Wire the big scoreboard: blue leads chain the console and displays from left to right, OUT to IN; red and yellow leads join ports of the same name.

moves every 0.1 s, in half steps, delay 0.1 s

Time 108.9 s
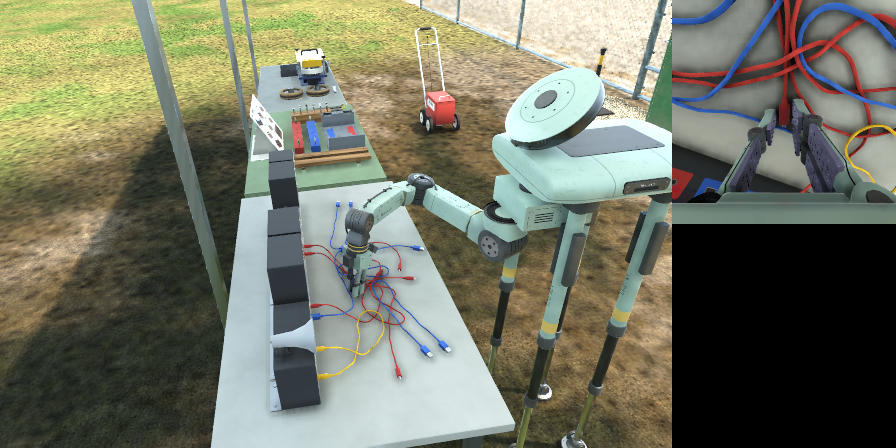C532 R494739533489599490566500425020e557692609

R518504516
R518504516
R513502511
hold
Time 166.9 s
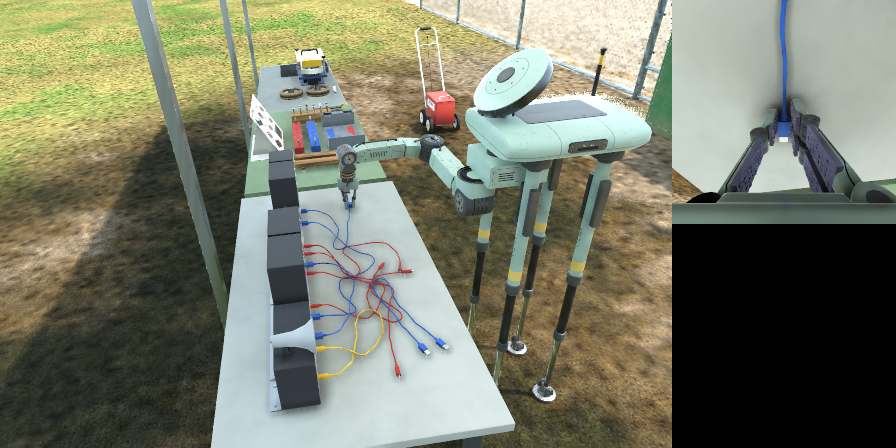C532 R494740675501599515400500510016e581687687

hold
hold
hold
hold
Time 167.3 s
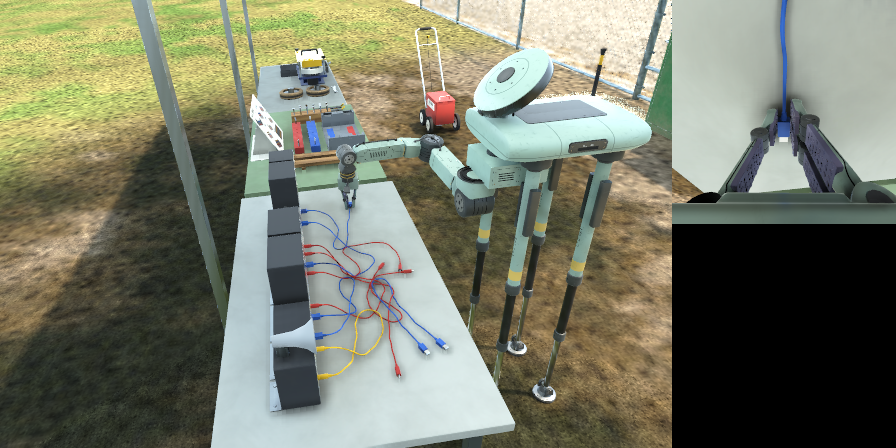C532 R494740675501599515400500510015e581687687

hold
R496484499500492500500
R487460499500482500500e492476494
R475432498500468500500e483464488
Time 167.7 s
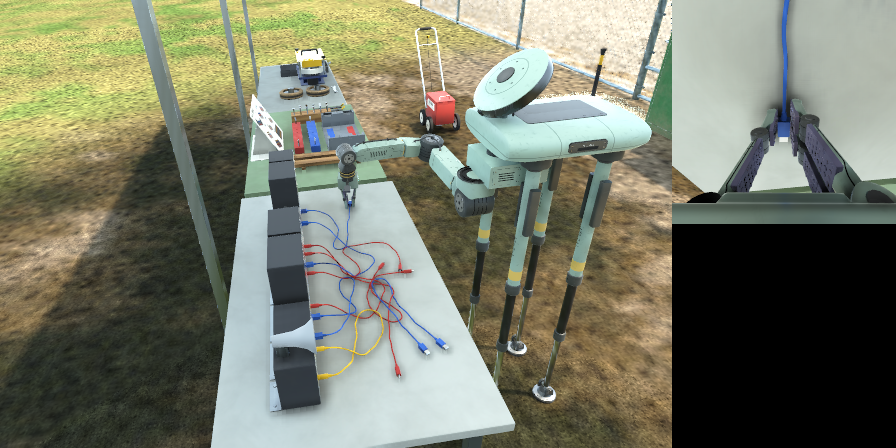C532 R494738675501599515400500506015e581687687

R467420498500456500500e478464485
R462432497502446500500e473472484
R460454495502440500500
R458476496500438502500
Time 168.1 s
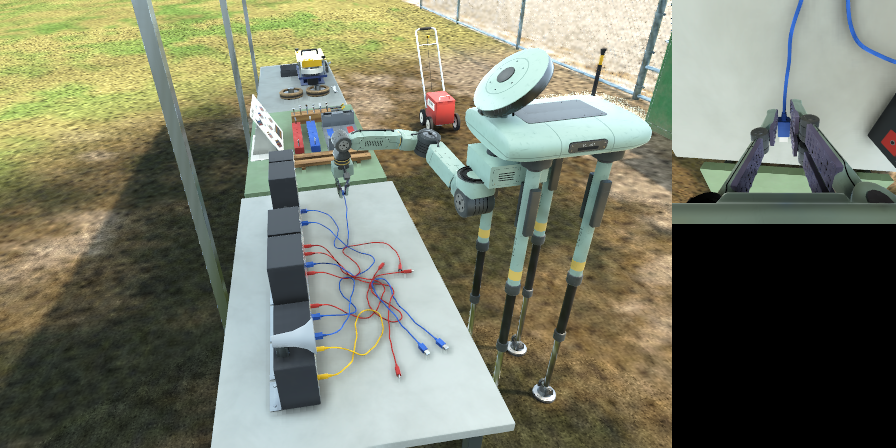C532 R487723674496599515404500472015e577680684

R460494495500438502500
R462500497500438502500e483510496
R462500497500438500500e482508494
R464502496500438500500e482510494
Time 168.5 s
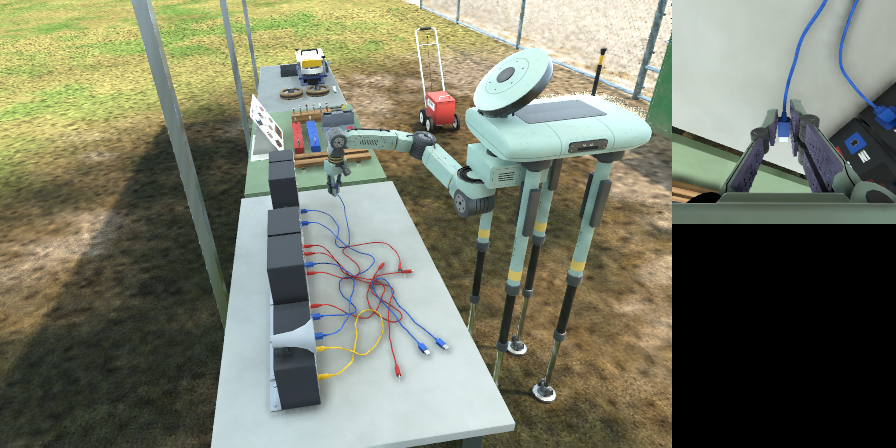C532 R478721673490599511426500433015e572681682

R464502496500438502500e480512495
R466502496502438501500e482512494
R468502495502438501500e480510493
R466506496500440500500
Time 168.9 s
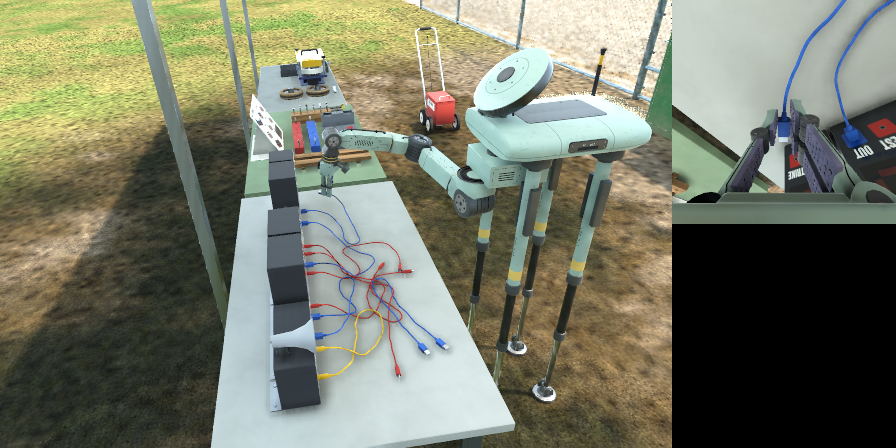C532 R471721672485599506464500407015e567683681

R464510496500446500500
R457518494500450502500
R453524493500456502500
R455530494500470502500
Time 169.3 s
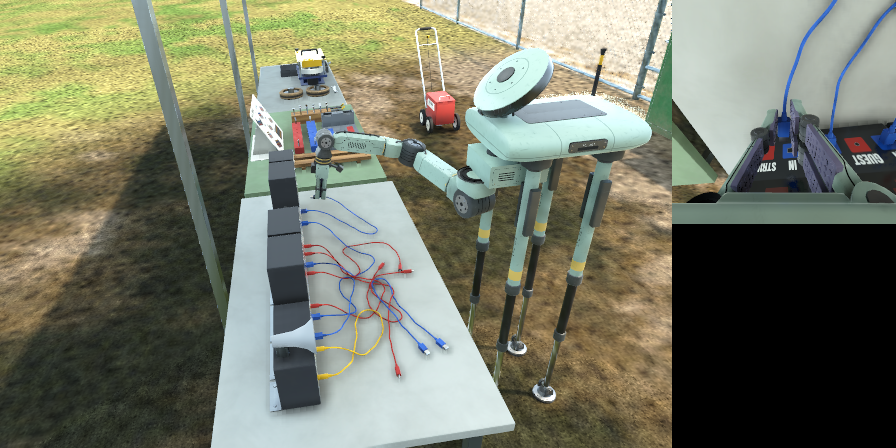C532 R462724671484599499502500400015e560687678

R464528496500482502500
R479518499
hold
hold
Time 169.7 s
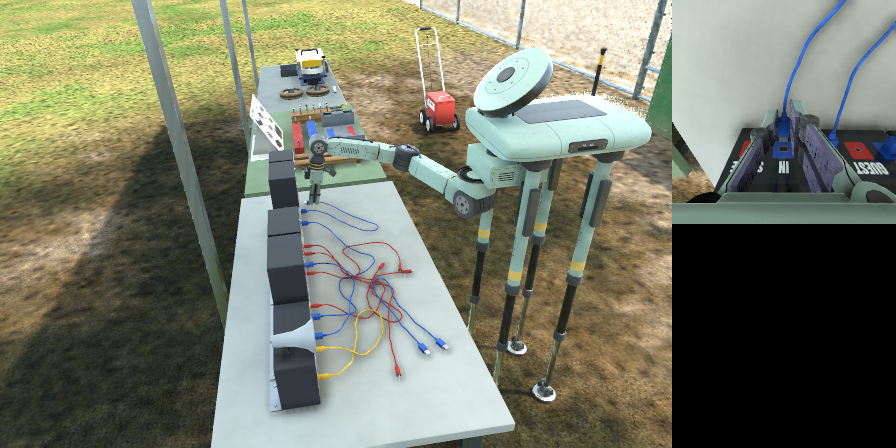C532 R456729670484599497514500401015e554690674

hold
hold
R494500499
R485498497e487490489
R483500496
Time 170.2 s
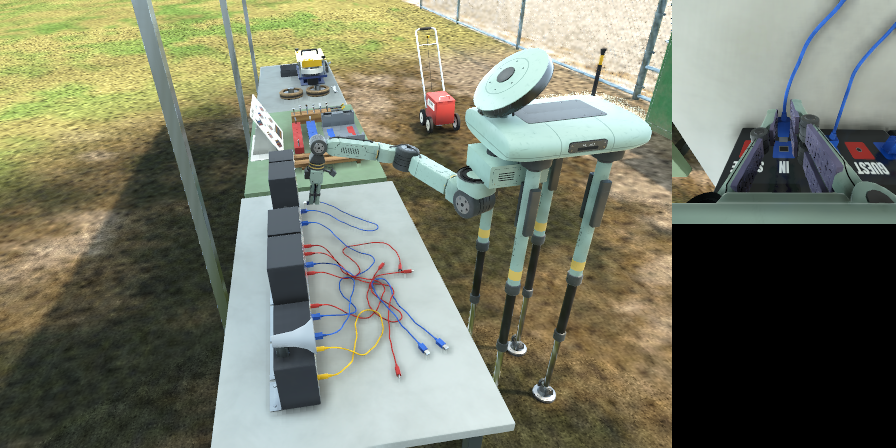C532 R456729670483599497514500401015e553690674

R483498496
R484500500
R484500500
R485500497500500502500
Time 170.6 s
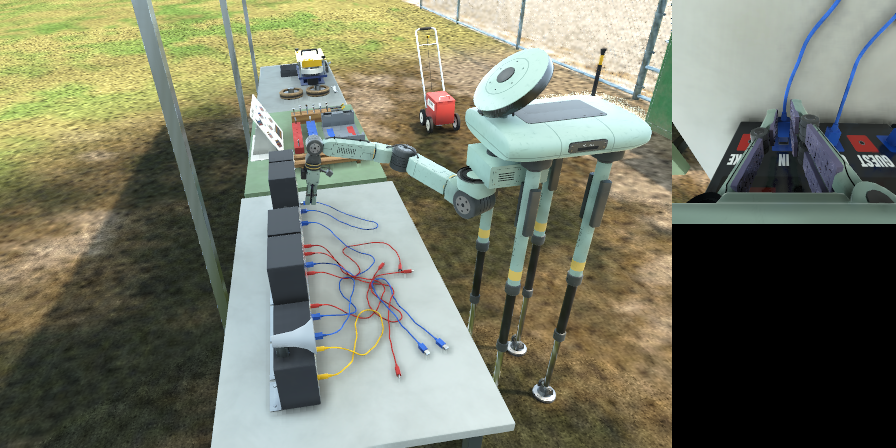C532 R452729670484599497514500401015e550689671

R485498497501500504500
R481500498501500506500
R479500497499500506500
R477500497500500508500
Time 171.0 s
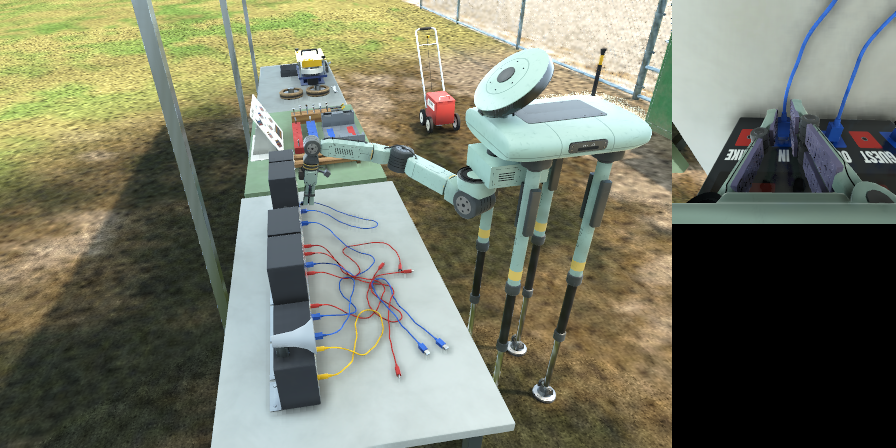C532 R450729670484599498514500401015e548689670

R472500496
hold
hold
R481500498
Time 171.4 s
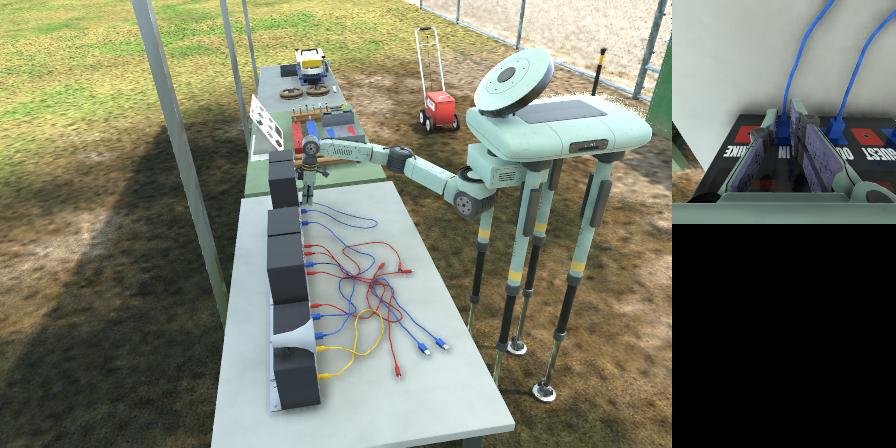C532 R448729669483599498514500401015e546689668

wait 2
R489500498499500504500
R498500500500500500511
R500500500
hold
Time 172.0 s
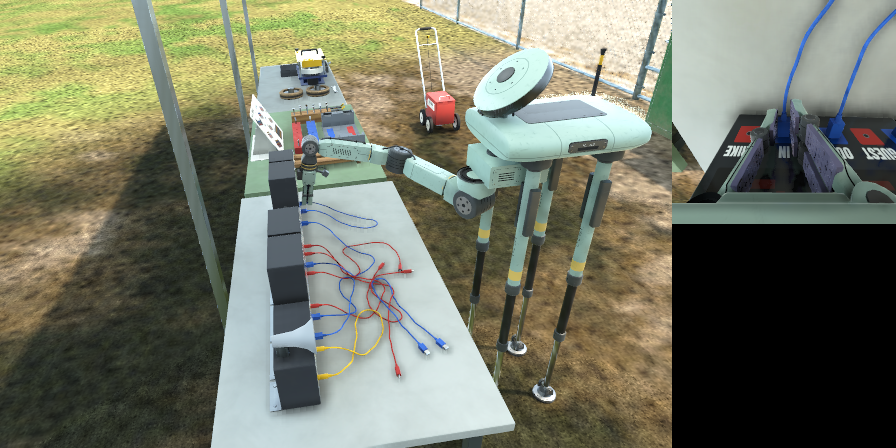C532 R448729669484599498514500401016e546689668

hold
R502498501
R512484497500496500500
R524468488500490500500
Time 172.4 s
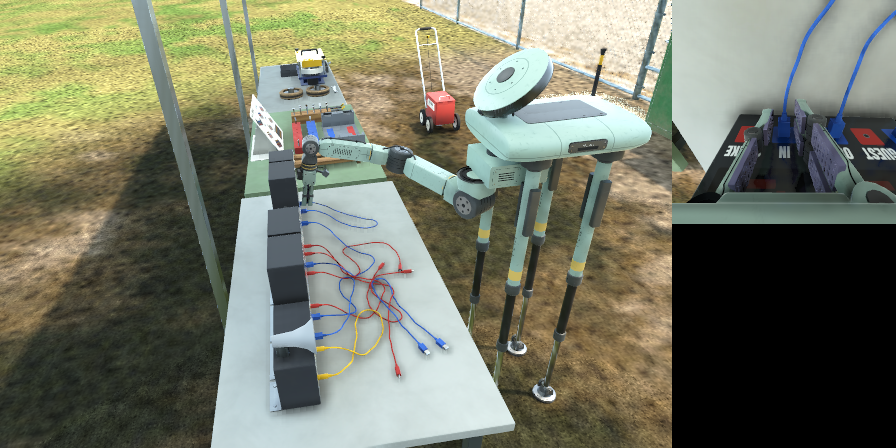C532 R449729670484599498515500401026e546689668

R545464464500482500500e542480527
R563470439500474500500
R577482418500466498500
R580496406500464498497
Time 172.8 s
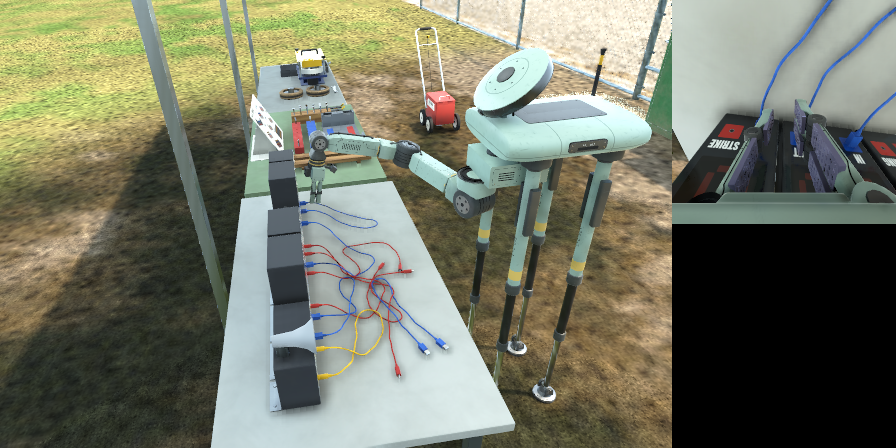C532 R459722660484599496529501404026e554686674

R581504400500464498497e542510527
R582504398498462499497e534508521
R581504400497464497500e526504514
R582506398499464496500
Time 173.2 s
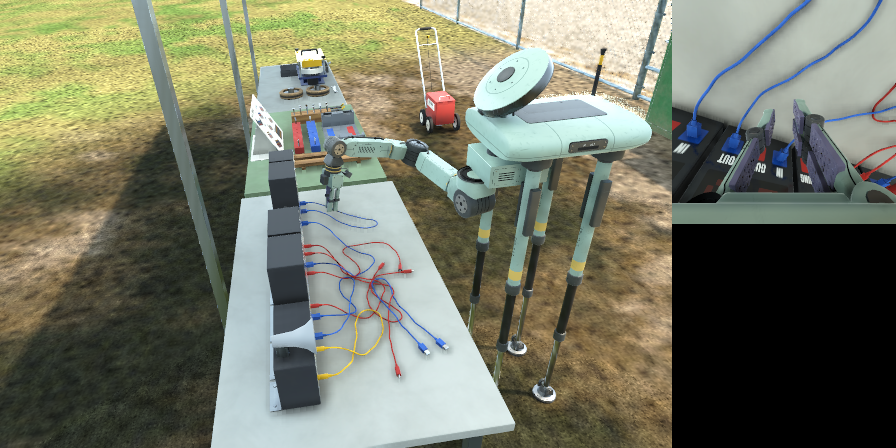C532 R477722639485599492554501416023e563688680

R581504400500466498500
R580504398500466498500e503508503
R580504398499468496500e493502498
R582504398499468496500e486500493
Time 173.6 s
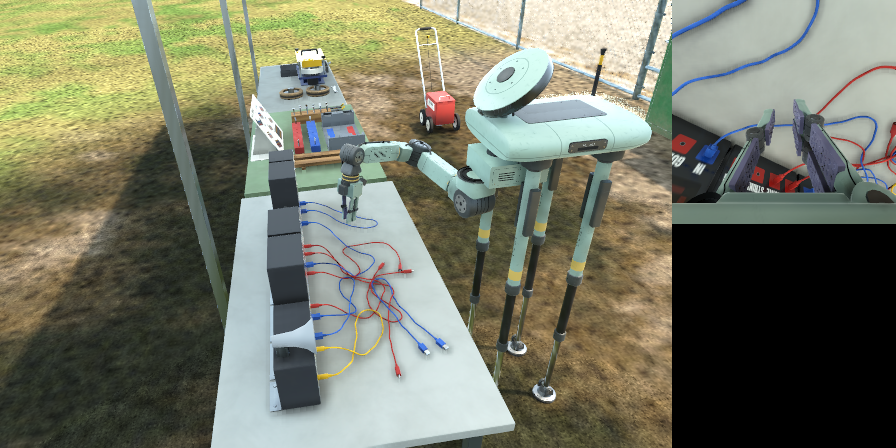C532 R494723618488599489573501431023e566689681

R580504398498468499500e481500490
R579504401498468499500e473494484
R580504398500468498500
R578504399500470498500
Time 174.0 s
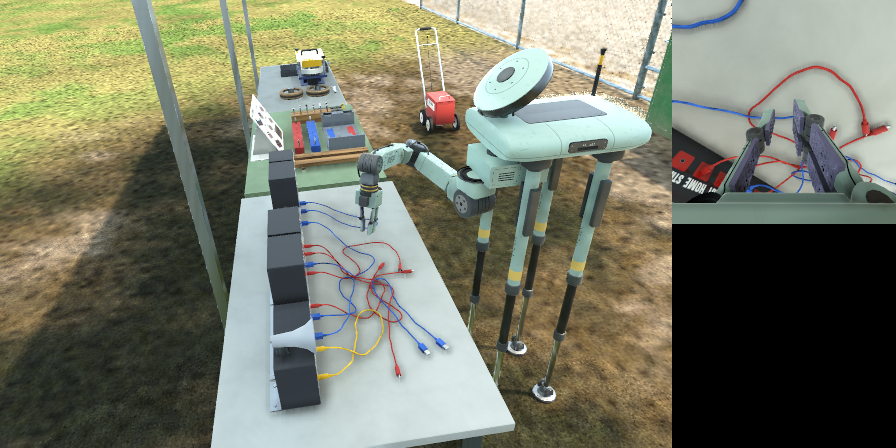C532 R511724597491599487586501450023e563688679

R577506401500470498500e446492466
R576512405500470498500e445488460
R568520416500468498500e444494456
R560530426500466498500e446502457
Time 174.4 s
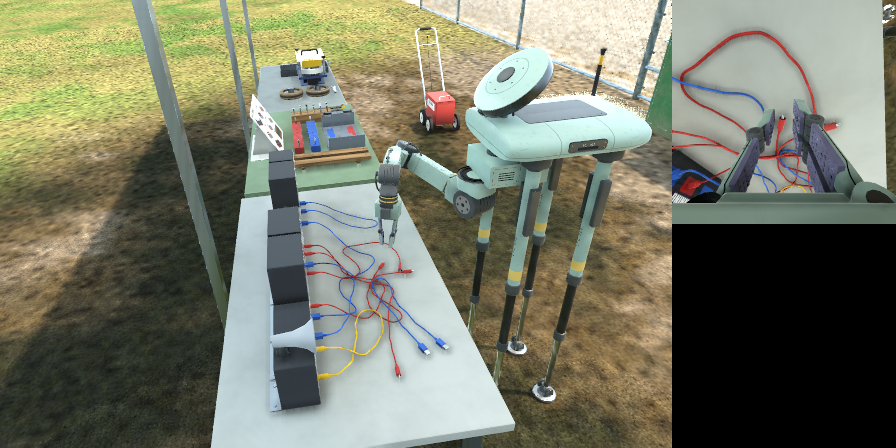C532 R527726577495599487595501470023e552686672

R541532449498472499500e461512466
R527530467498478499500e474516479
R514518482498488499500
hold
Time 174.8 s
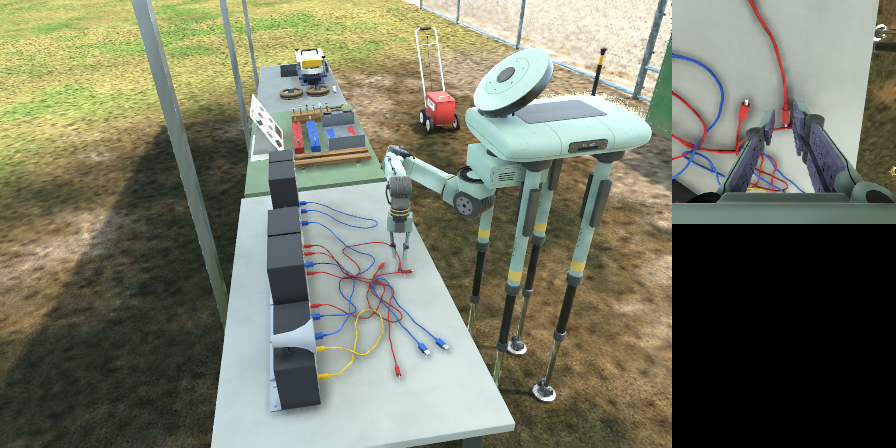C532 R535732567498599486599500488023e543687665

hold
hold
R498520500
R498538499
R500540500
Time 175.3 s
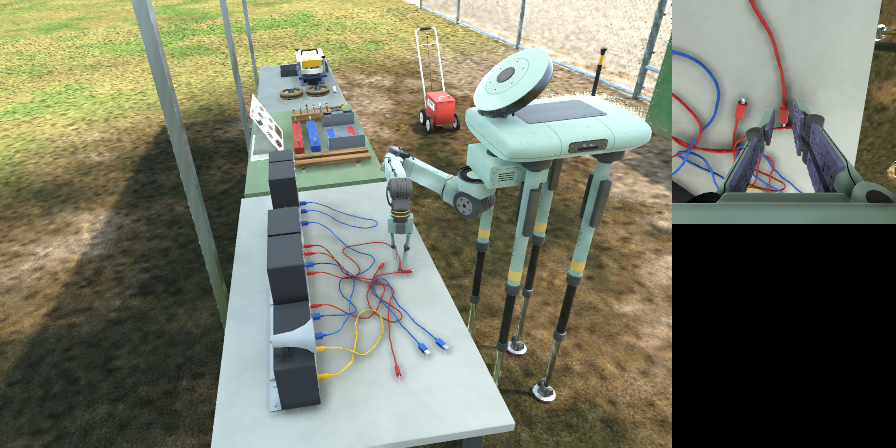C532 R535733567498599485599500488023e543688665

R502528500
R502514500
R500506500
R498504500500500500477
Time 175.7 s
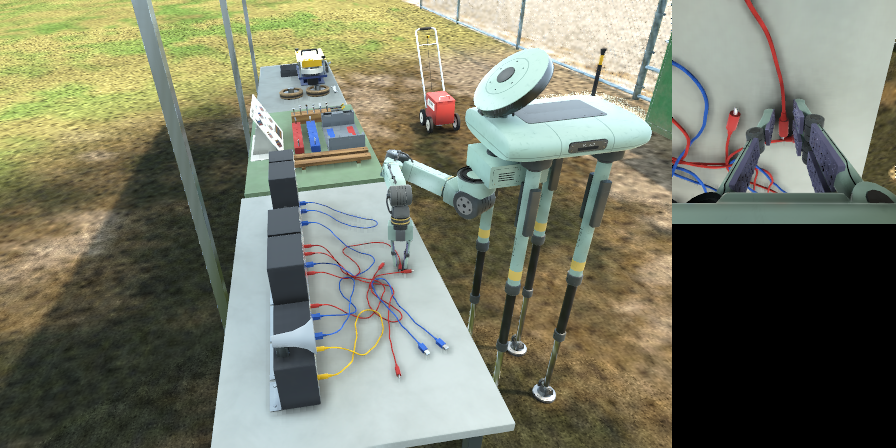C532 R535739567498599485599500488023e542691665

R500504500
hold
hold
hold
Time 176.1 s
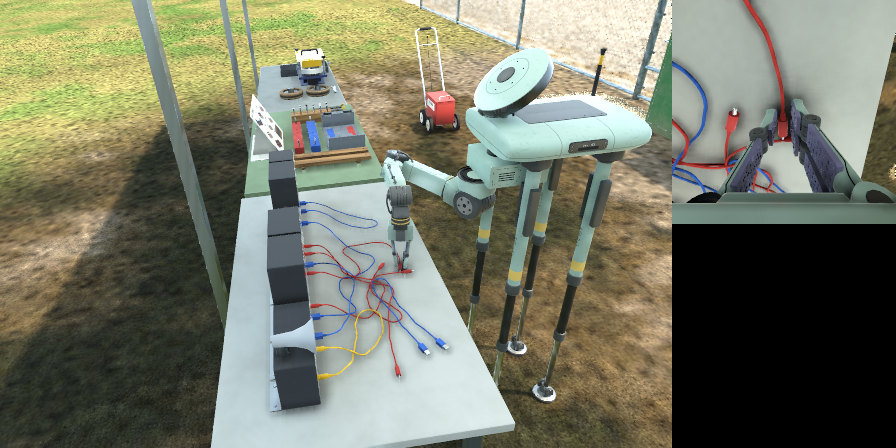C532 R536740567499599485599499488017e542691665

hold
hold
hold
hold
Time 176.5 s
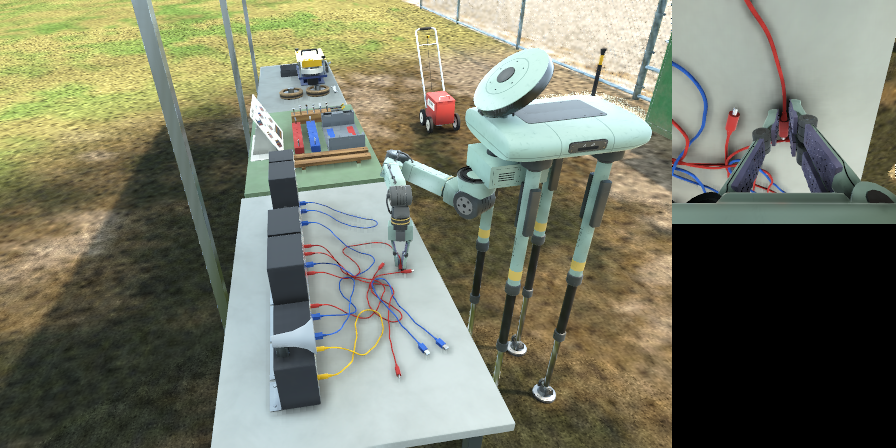C532 R536740567499599485599500488012e542692665

hold
R500486508500504500500
R500464516500508500500
R503438528500514500500e530466522
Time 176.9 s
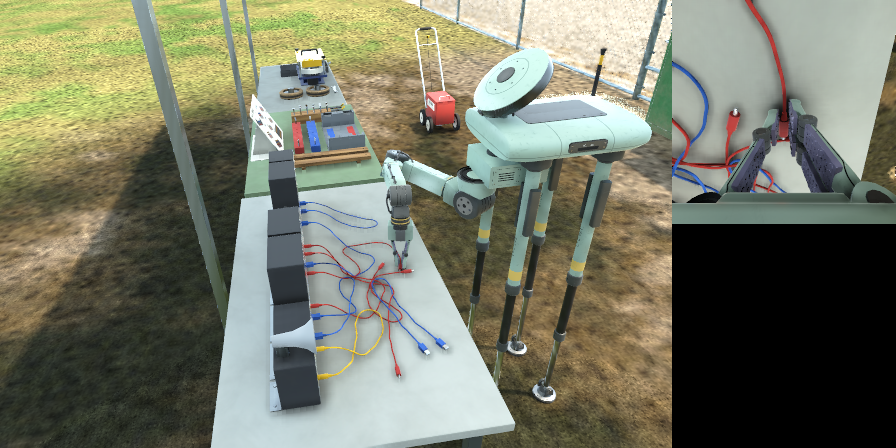C532 R535739567498599485599500487011e543691666

R499418539500520500500e542458529
R480418554500528500500e551464533
R453434561500536500500e549476531
R422464562500542500500e539488526
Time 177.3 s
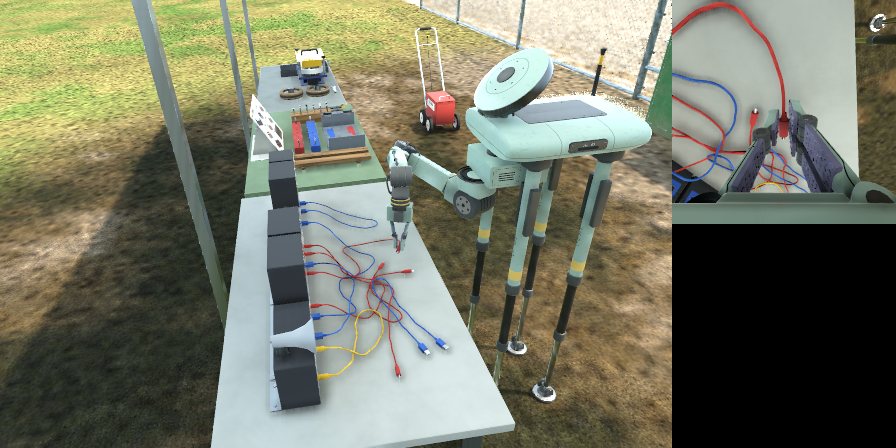C532 R534723575495599485596500473011e551684671

R402492563500546500500e529496518
R394506563500548500500e519500512
R393506561500550502500e510498506
R393506561501552504500e504492501
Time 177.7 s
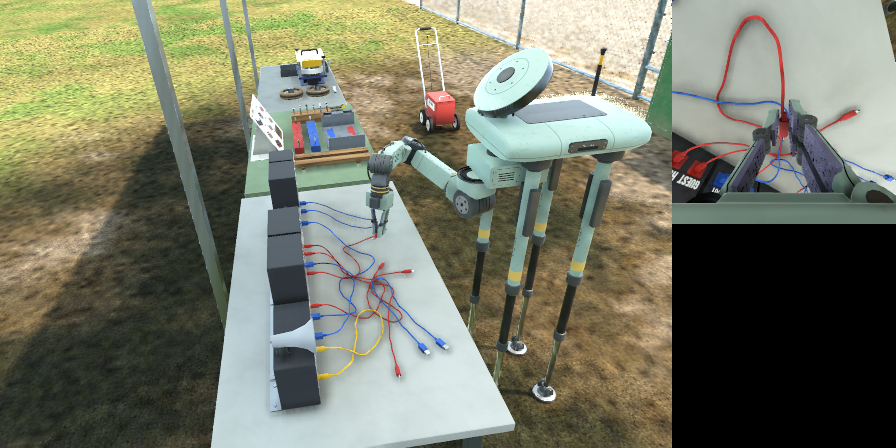C532 R515719589492599486583499444011e558683675

R392508563501554504500e499488496
R390508564501556504500e492488492
R391508561501556504500e485490487
R398510554501552504500e477494483
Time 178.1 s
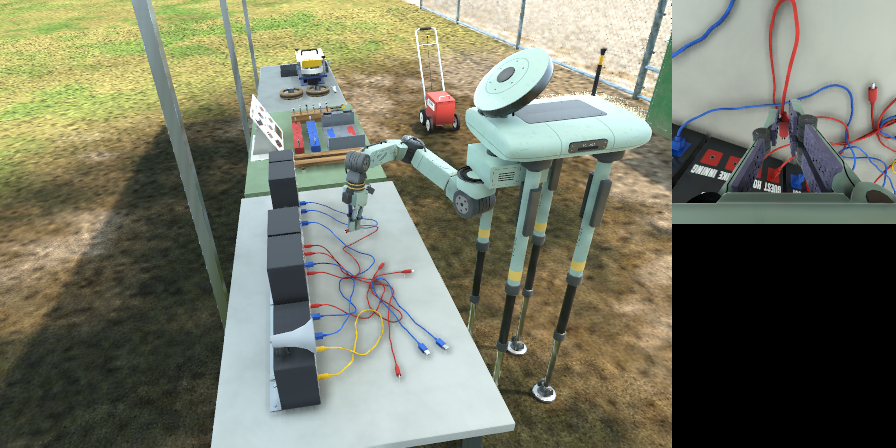C532 R493721602487599490555499416011e557681675

R403516548500548502500e470498478
R412524536500540502500e468502477
R419530524501530504500e465506475
R443530510501518504500e470508478
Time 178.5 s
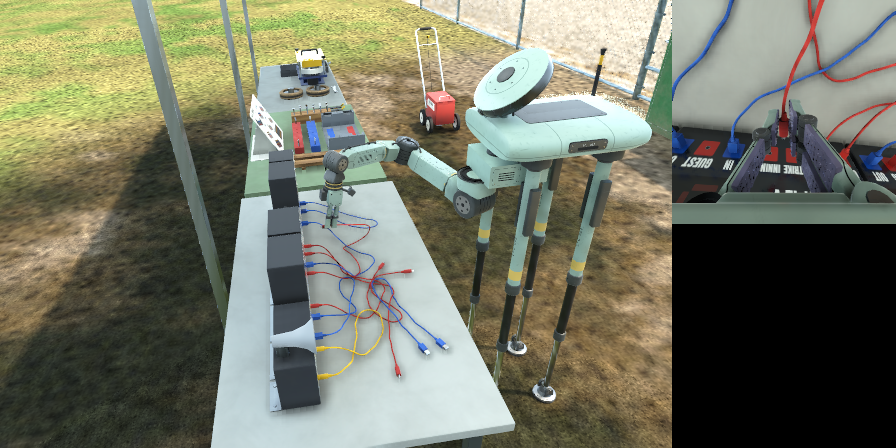C532 R474723612484599495526499403011e551681670

R461528501500510502500
R479518497
hold
hold
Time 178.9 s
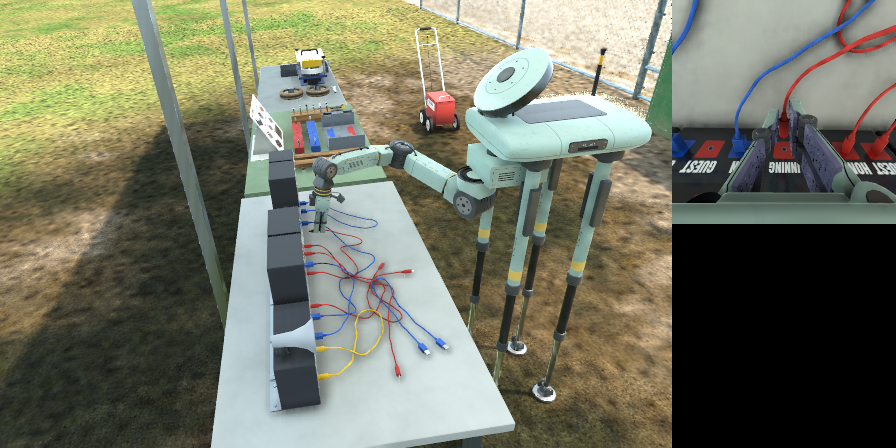C532 R463729613483598497514500401011e546683667

hold
hold
hold
R492500500
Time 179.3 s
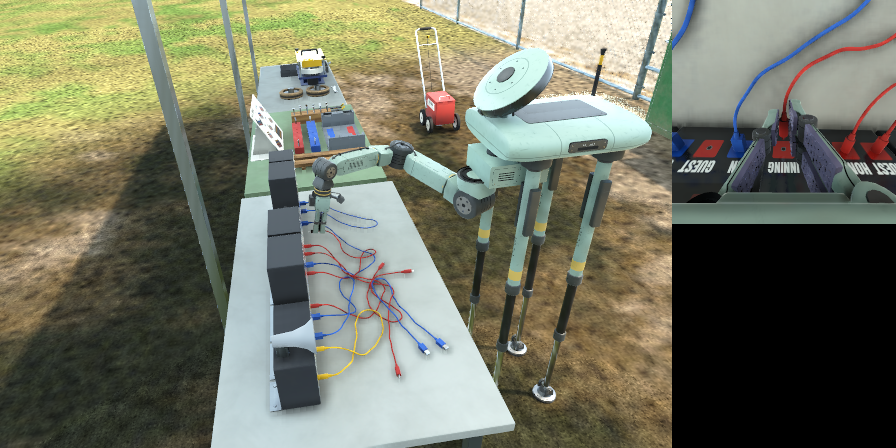C532 R463729613482598497514500401011e546683667

R483500498
R479500497
R479500497
R483500496500502502500
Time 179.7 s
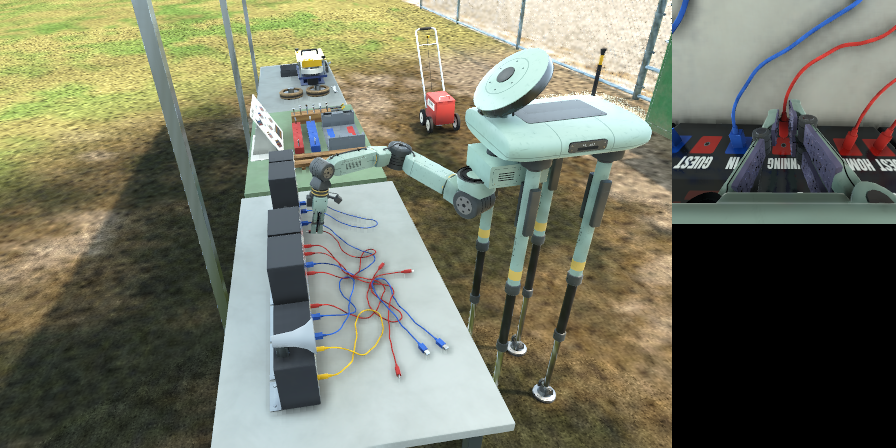C532 R461729613483598497514500401011e544683665

R485500497
R487500499500500502500
R485500499500500502500
R483500498499500504500
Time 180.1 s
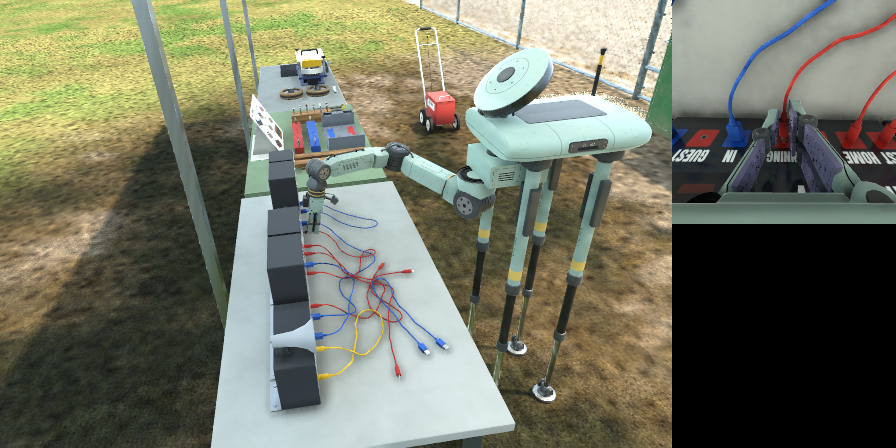C532 R457729612482598498514500401011e542684663

R481500498
R479500497499500506500
R475500498
hold
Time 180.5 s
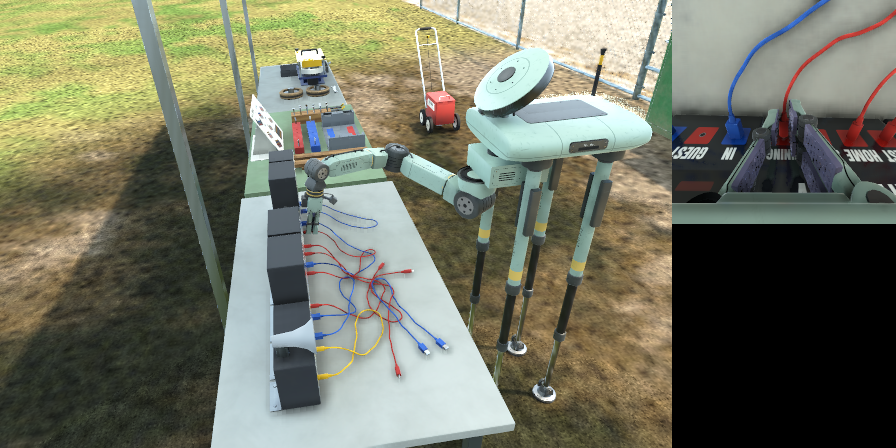C532 R456729612483598497514500401011e541684662

hold
hold
R492500500499500504500
R498500500500500500511e507490502
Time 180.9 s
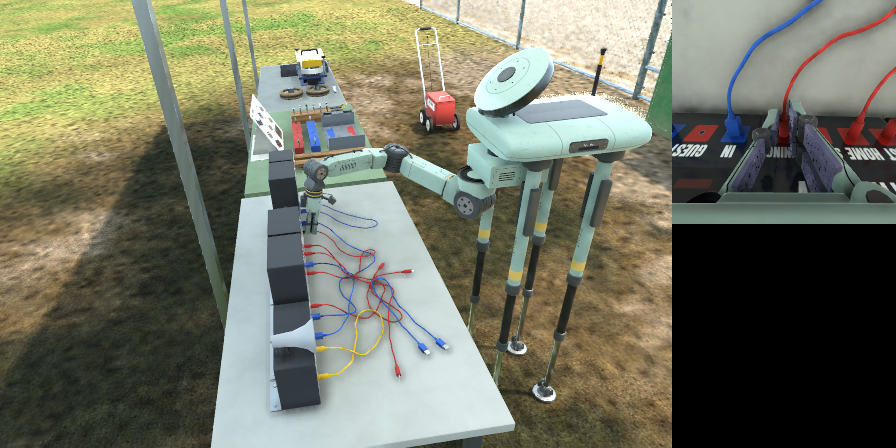C532 R455729612483598498514500401011e541684662

R500500502e504490501
Re502498501
hold
R502498500
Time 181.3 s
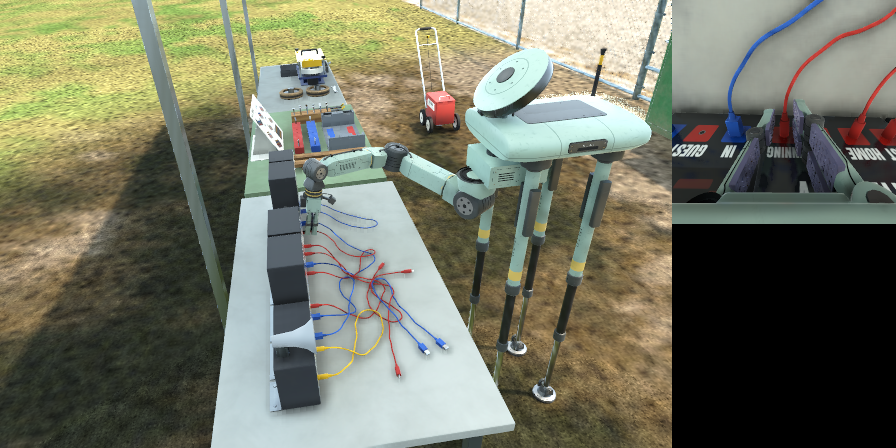C532 R455729612483599498514500401023e541683662

R508488498500490500500
R516476496500480500500
R523472492500466500500
R527476485500456500500
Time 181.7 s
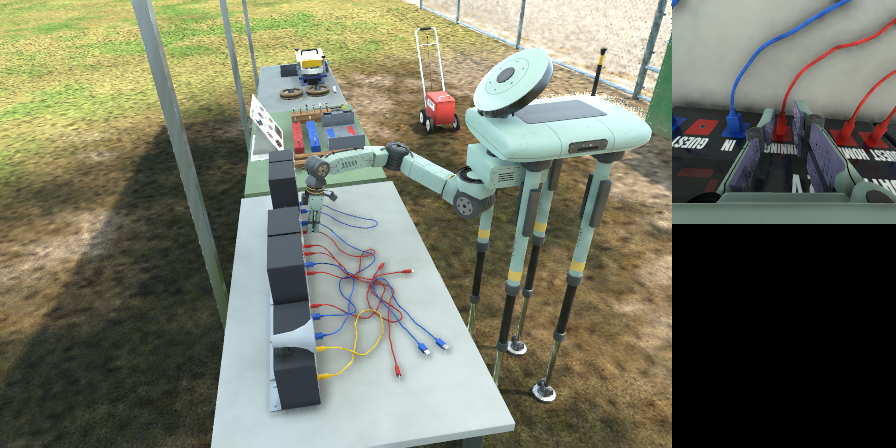C532 R457726612483598496524500403023e542682662

R530484480500446500500e509502510
R532488478500442498500e508500508
R531492476500440498500
R529496476500440500500
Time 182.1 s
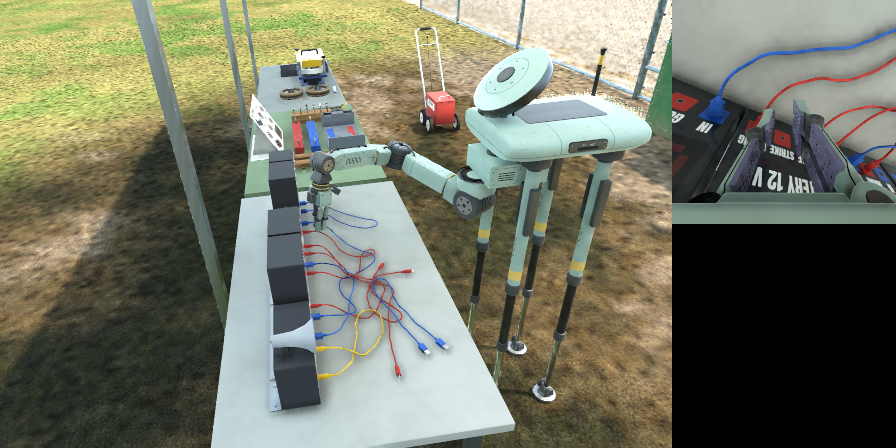C532 R463722608485598491556500417023e544682665

R529498474500442500500
R531500474500440498500e496512499
R530500472500440498500e495508497
R529502474500440500500e493508496
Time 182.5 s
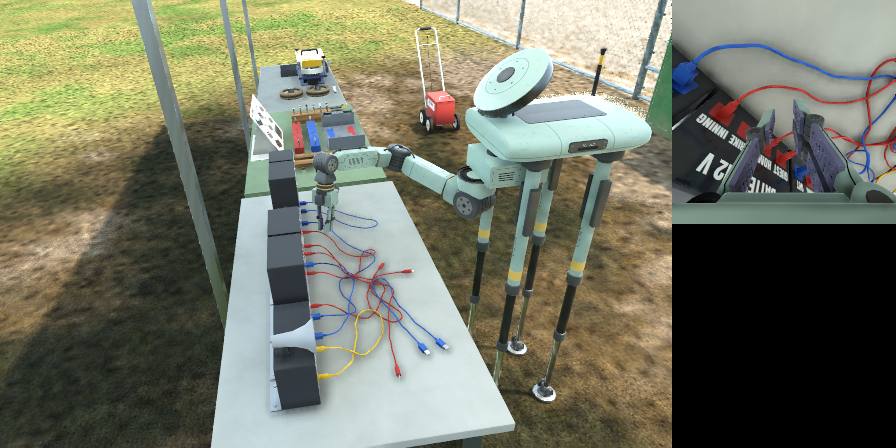C532 R470722602492599485588500453023e544686665

R529502474500440500500
R531502474502440500500
R530502472502442500500
R530502472500442500500e490510492
